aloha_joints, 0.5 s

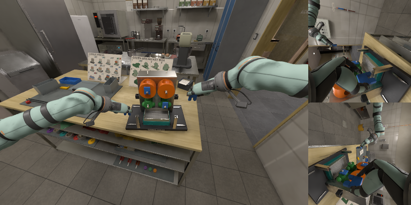R joints 102 82 -79 116 111 -42 -33, 524 -154 295, 64 0 -77, 0 100 0, 18, tips 12 17 104, 12 58 105, 6 38 53. L joints 59 70 -43 119 90 -55 -27, 524 157 193, 65 0 -76, 0 100 0, 17, tips 13 -19 104, 13 -59 105, 5 -38 52. Torso joints 233. Base. Camera 155 3 549, 78 3 -63, 3 -100 0
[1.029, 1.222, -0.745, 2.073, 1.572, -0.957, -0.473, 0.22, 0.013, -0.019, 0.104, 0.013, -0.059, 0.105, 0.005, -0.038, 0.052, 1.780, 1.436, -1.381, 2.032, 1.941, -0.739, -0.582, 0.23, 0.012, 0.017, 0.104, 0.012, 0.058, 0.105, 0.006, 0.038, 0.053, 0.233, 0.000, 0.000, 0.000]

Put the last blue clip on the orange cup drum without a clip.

[1.218, 0.887, -0.858, 1.848, 1.380, -1.053, -0.315, 0.03, 0.015, -0.037, 0.099, 0.016, -0.039, 0.099, 0.005, -0.038, 0.052, 1.889, 1.064, -1.445, 1.777, 1.798, -0.756, -0.375, 0.03, 0.015, 0.038, 0.098, 0.015, 0.038, 0.099, 0.006, 0.038, 0.053, 0.231, 0.000, 0.000, 0.000]
